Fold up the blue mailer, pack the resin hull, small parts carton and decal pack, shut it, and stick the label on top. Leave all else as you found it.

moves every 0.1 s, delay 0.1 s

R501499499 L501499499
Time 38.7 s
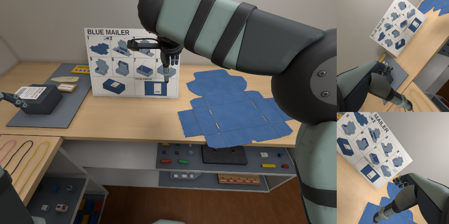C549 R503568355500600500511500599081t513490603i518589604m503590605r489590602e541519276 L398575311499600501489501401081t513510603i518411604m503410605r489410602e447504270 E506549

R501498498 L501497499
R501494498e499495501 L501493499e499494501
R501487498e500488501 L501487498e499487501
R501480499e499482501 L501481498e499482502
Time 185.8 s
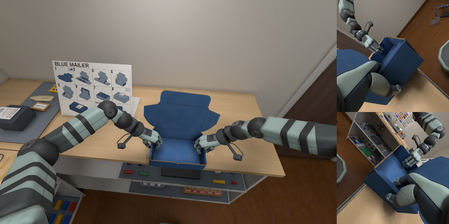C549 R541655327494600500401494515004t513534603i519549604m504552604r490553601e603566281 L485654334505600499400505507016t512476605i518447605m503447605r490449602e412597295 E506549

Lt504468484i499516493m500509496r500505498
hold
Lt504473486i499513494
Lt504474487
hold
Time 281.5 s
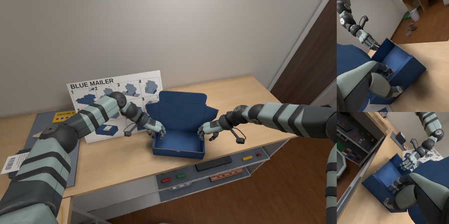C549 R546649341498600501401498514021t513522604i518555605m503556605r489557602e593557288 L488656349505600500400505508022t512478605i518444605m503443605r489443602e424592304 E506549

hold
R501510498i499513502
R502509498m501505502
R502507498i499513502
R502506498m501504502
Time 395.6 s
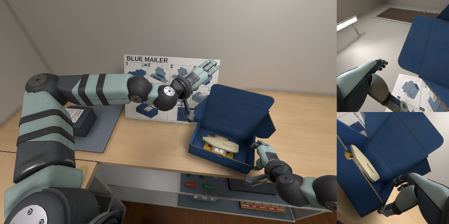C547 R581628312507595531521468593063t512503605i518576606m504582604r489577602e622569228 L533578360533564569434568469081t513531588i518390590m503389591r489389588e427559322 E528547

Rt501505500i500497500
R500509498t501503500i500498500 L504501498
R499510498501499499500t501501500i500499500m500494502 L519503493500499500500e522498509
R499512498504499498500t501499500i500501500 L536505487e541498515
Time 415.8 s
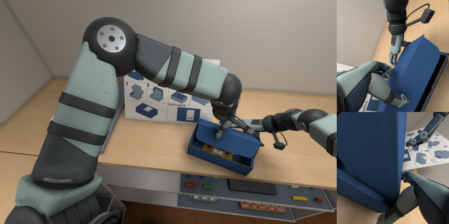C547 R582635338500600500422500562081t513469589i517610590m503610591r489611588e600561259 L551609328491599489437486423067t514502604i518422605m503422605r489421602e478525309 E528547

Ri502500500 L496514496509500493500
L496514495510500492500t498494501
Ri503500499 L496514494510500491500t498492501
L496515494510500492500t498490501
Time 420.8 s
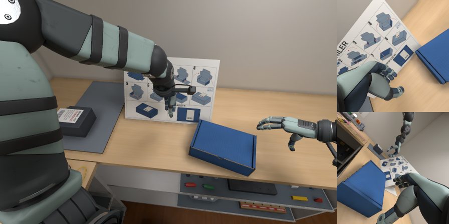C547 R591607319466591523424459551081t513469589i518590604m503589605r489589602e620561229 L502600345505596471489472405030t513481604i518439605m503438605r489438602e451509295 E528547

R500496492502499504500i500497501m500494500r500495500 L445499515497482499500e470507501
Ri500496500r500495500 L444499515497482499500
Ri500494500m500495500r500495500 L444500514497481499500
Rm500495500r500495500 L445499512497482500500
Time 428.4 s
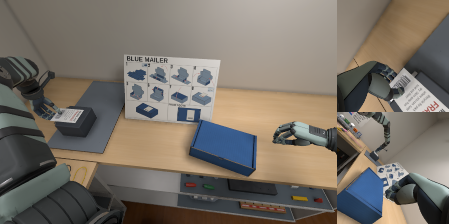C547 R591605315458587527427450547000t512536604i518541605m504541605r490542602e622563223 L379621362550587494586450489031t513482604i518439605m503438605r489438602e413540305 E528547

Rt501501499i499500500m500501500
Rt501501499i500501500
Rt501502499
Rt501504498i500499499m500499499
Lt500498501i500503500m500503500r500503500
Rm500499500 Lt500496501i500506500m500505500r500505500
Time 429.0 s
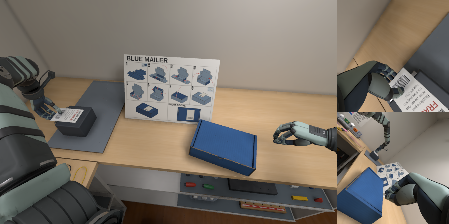C547 R591605315458587527427450547000t512534604i518540605m503541605r490542602e622563223 L379621363550587494586450489031t513482604i518439605m503438605r489438602e413540305 E528547

Lt500496500m500505500
Rt501504499 Lt500495500i500506500m500505500r500505500
Ri501500500 Lt500495500i500506500m500505500r500505500
Li500506500m500505500r500505500
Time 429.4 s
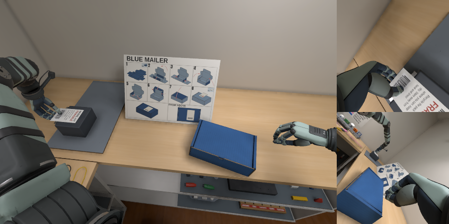C547 R591605315458587527427450547000t512533604i518540605m503540605r490542602e622563223 L379621363550587494586450489020t513478605i518446606m503444605r489444602e413540305 E528547

Lt500495500i500506500m500505500r500505500
Ri500501500 Lt500495500i500506500m500505500r500505500
Rt500504499 Lt500495500i500506500m500505500r500505500
Lt499500500m500505500r500505500
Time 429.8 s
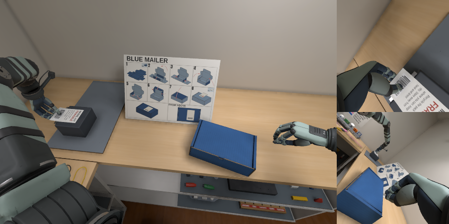C547 R591605315458587527427450547000t512534604i518540605m503541605r490542602e622563223 L379621363550587494586450489009t513473605i518452606m504451605r489450602e413540305 E528547

Li500501499m500505500r500505500
Lt500500499m500505500r500505500
Lt500490497i499506498m500501499r500507500
Lt501484495i499509497m500501498
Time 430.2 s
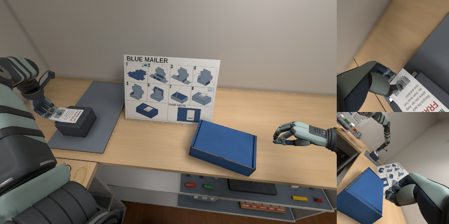C547 R591605315458587527427450547000t511534604i518540605m503541605r490542602e622563223 L379621363550587494586450489006t513474605i518454605m503456606r489456602e413540305 E528547

Lt502480493i499513496m500502498
Lt501487496i499510497m500501499
Lt501492498i500506498m500499500
hold
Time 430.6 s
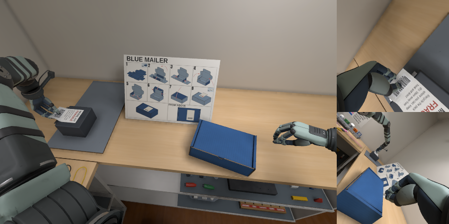C547 R591605315458587527427450547000t511534604i518540605m503541605r490542602e622564223 L379621363550587494586450489002t513470604i518456606m503457604r489461602e412540306 E528547

Lt501491498
Lt501489497i499506498
Lt501488496i499507497m500501499
L501499498
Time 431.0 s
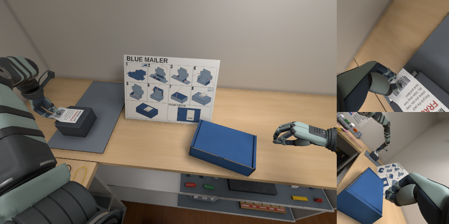C547 R591605315458587527427450547000t511534604i518540605m503541605r490542602e622564223 L379621363550587494586450489002t513470604i518455606m503455604r489461602e413540306 E528547

L502496498t501486495i499510496
L504493498
Rt500503498 L506491498t501485494m500502499
L507490498
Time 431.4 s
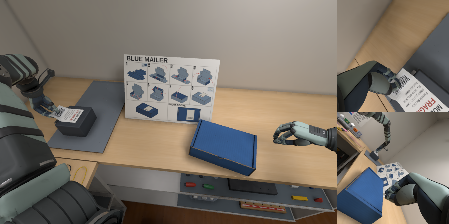C547 R591605315458587527427450547000t511534604i518540605m503541605r490542602e622563223 L380619362550587494586450490000t513467604i518458605m503456604r489461602e413539305 E528547

L508488498t502487495i499508497m500503499
L509487498
L510486498
Rt501504499 L510487498
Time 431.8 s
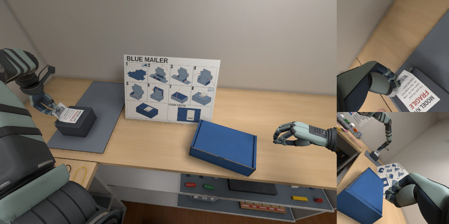C547 R591605315458587527427450547000t511533603i518540605m503540605r490542602e622563223 L383614362549587494586450489000t513466603i518458605m503457604r489461602e415535304 E528547

L510487498i498509496m501504498
L510487497
L511486497
L511485497
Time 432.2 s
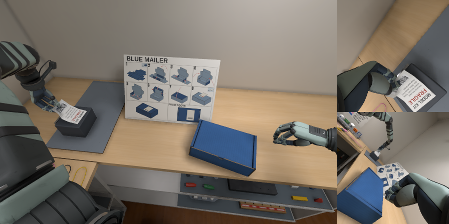C547 R591605315458587527427450547000t511533603i518540605m503540605r490542602e622563223 L387609361549587494586450489000t513466603i517458605m504457604r489461602e416531302 E528547

L511485497
L511485498
L512484498
L513482497
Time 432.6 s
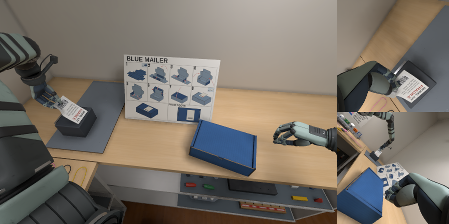C547 R591605315458587527427450547000t511533603i518540605m503540605r490542602e622563223 L392603361549587494586450489000t513466603i517458605m504457604r489461602e419526300 E528547

L514480497
L514478497
L514478497
Rt500503499 L512481498
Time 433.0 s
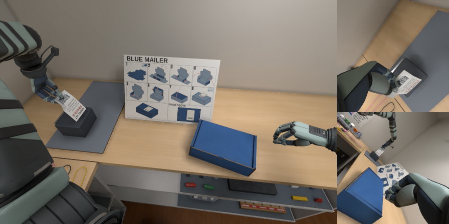C547 R591605315458587527427450547000t511533603i518540605m503540605r490542602e622563223 L397595360549587494586450489000t513466603i517458605m504457604r489461602e422521297 E528547

L507489498
hold
hold
L499500499
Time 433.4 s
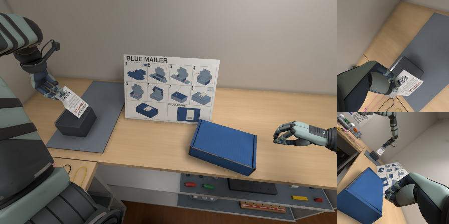C547 R591605315458587527427450547000t511533603i518540605m503540605r490542602e622563223 L400591360549587494586450489000t513466603i517458605m504457604r489461602e425519296 E528547

hold
Lt502488496m500505498
L500499498
L499499498
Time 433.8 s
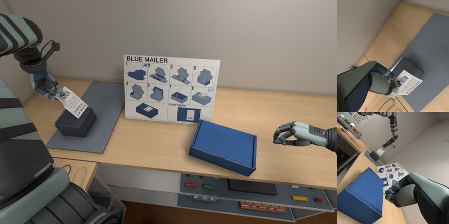C547 R591605315458587527427450547000t511533603i518540605m503540605r490542602e622563223 L400591360550587494586450489000t512466603i517458605m504457604r489461602e425519296 E528547

hold
hold
hold
L524498498499502499500
L547497497499503497500
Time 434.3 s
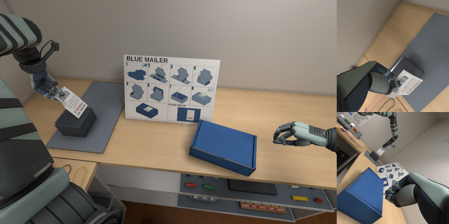C547 R591605315458587527427450547000t511533603i518540605m503540605r490542602e622563223 L400591360550587494586450489000t512466604i517458605m504457604r489461602e425519296 E528547

Rt501504499 L557495496499504497500
L558496495499504497500i500508497m500505497
L557497495499504496500
L555497496499504496500
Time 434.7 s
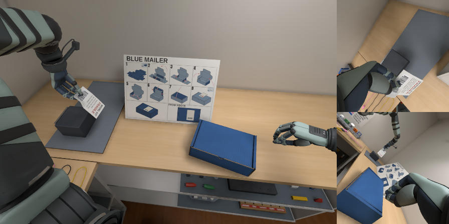C547 R591605315458587527427450547000t512534603i518540605m503540605r490542602e622563223 L421590359552585490583447486000t513466604i517458605m504457604r489461602e429514293 E528547

L555496497499504496500
L556497496499503496500
L555497495499503496500
L553497495500504496500
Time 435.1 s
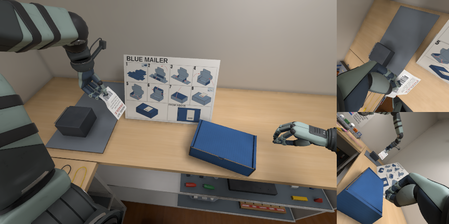C547 R591605315458587527427450547000t512534604i518541605m503540605r490542602e622563223 L445589357556582486580442482000t513466604i517458605m504458604r489461602e433512292 E528547

L552498494500503497500
L550499492499503497500
L547500490499503497500
L545501489
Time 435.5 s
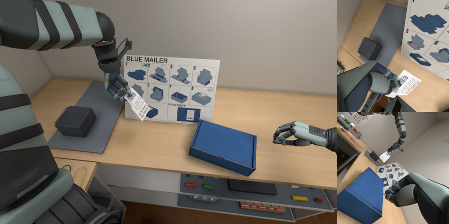C547 R591605315458587527427450547000t512534603i518541605m503540605r490542602e622563223 L468589355559579482576439479000t513466604i517458605m504458604r489461602e438511294 E528547

L544502487500502498500
L544502486500502498500
L543503486499502498500
L542503487499502498500
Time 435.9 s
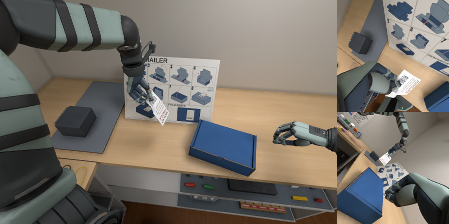C547 R591605315458587527427450547000t512534603i518541605m503540605r490542602e622563223 L487590349560577480574437477000t513466604i517458605m504458604r489461602e443511296 E528547

L543503487500502498500
L543502486500502498500
L542502486499501498500
R498500499 L543502486499501497500
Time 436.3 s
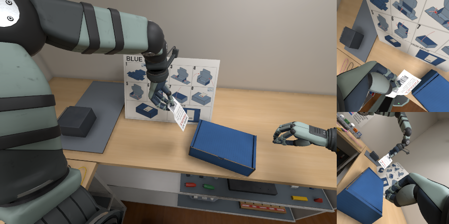C547 R591605315458587527427450547000t512534603i518541605m503540605r490542602e622563223 L506591344561576478572435475000t513466604i517458605m504458604r489461602e450512299 E528547

R492502502 L542503487500502498500
R484504506 L543503487500502498500
R480505507i500499499e499508509 L543502487500502498500
R481505507500501500500 L542502487500502498500
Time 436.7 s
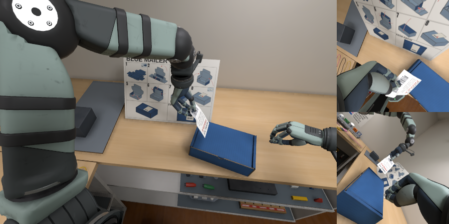C547 R588606316458587527427450547000t512534603i518541605m503540605r490542602e621564224 L525592338563574476569433474000t513466604i517458605m504458604r489461602e461514301 E528547

R481505506 L542503486500502498500
R482504506t501504499 L542503486499502498500
R488503504 L542503486499502498500
R495501501i500501500 L539502488500501498500
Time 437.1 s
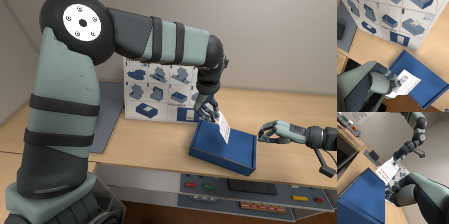C547 R580608319458587527428450548000t511533604i518540605m503540605r490542602e621566227 L544594332564572473567431473000t513466604i517458605m504458604r489461602e473517302 E528547

L525501492
L508500496500500499500
L498499499
hold
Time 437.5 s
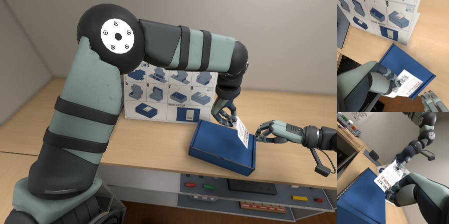C547 R579609320458587527428450548000t511533604i518540605m503540605r490542602e620567227 L555595329564571472566430472000t513466604i517458605m504458604r489461602e481520302 E528547

R498499500 Lt502489496i500507497m500505497
hold
hold
Rt500504499 L498499500
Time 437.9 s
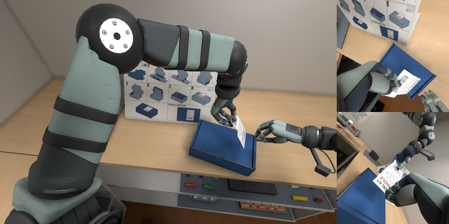C547 R579608320458587527428450548000t511533604i518540605m503540605r490542602e621567227 L555594329565571472565429472000t513466604i518458605m504458603r489461602e481520302 E528547

R498499500i500501500
hold
Rt501503499
hold
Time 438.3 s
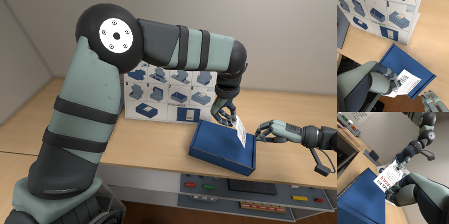C547 R579608320458587527428450548000t511533604i518540605m503541605r490542602e621566227 L555594329565571472565430472000t513466604i519458605m504458603r489461602e481520302 E528547

R494500501 L498505500
R486502504 L497513503
R480503508i501502500 L496520505
R478502509 L495521505
R478502508 L493520505
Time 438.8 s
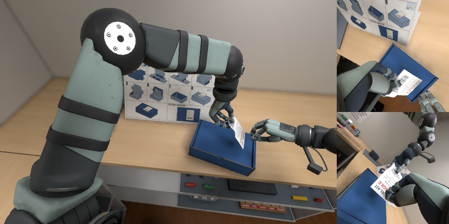C547 R575609322458587527428450548000t511533604i518540605m503541605r490542602e620567230 L554599331565571472565430472000t513466604i519458605m504458603r489461602e481522304 E528547

R479503507 L490518505t501488496m500506497r500501500
R480505507 L487518504
R481507507 L486518504
R482510507 L487518504
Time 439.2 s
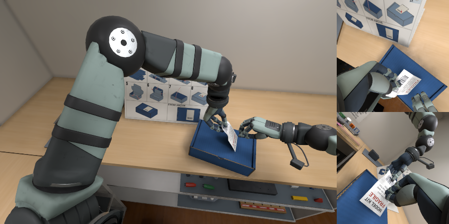C547 R566611325458587527428450548000t511533604i519540605m503541605r490542602e618568234 L551608333565571472565429472000t513467604i519458605m503458603r489461602e480525307 E528547

R484514506 L489519504
R486516505 L491520503
R486516504i500501500 L492521502
R489512503e496512509 L494516501
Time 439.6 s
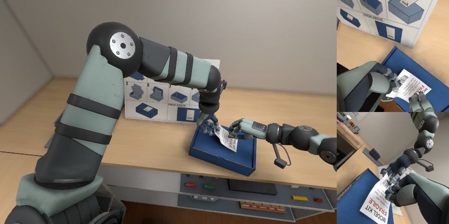C547 R560617328458587527428450548000t511533604i519540605m503541605r490542602e616571239 L546616334565571472565429472000t513466604i519458605m503458603r489462602e478528311 E528547

R494506501
hold
hold
hold
